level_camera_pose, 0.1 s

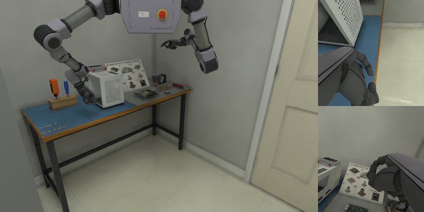R 63 187 1543, -61 79 8, -52 -47 71, 0, tips 33 78 95, 26 110 121, 5 40 64, -11 38 58, -27 36 55. L -436 491 1178, 23 86 -45, -26 -39 -88, 7, tips 16 -30 108, 22 -60 109, 5 -44 74, -11 -40 66, -27 -38 59. Base. Camera 1353, 0 38 92, 100 -1 0
R516547636439579508448453571000t500500500i500500500m500500500r500500500l500500500 L391623545523586455474461412007t500500500i500500500m500500500r500500500l500500500 B500500500

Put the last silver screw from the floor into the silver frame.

Rl500499501 L405628541538585463478470407008t500500501i500497501m500500501r500500501l500500501
